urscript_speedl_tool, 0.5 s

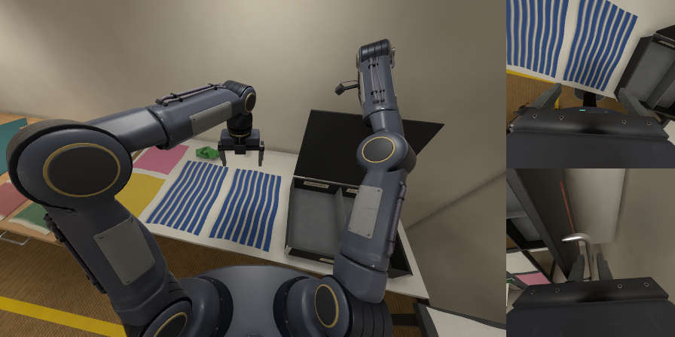R 427 359 556, 38 92 -1, 21 -7 98, 23. L -37 417 393, 0 100 0, 100 0 0, 110. Base. Head 0 49. Camera 773, 0 75 66, 100 0 0

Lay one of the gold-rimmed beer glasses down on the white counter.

speedl(in_tool([-0.008, 0.006, -0.035, -0.10, 0.00, 0.04]), a=5) # right
rq_move(202) # right
speedl(in_tool([0.019, -0.019, 0.017, 0.00, 0.14, 0.00]), a=5) # left
rq_move(0) # left
set_base([0.000, 0.000, 0.000])
set_head([0.00, 0.00])
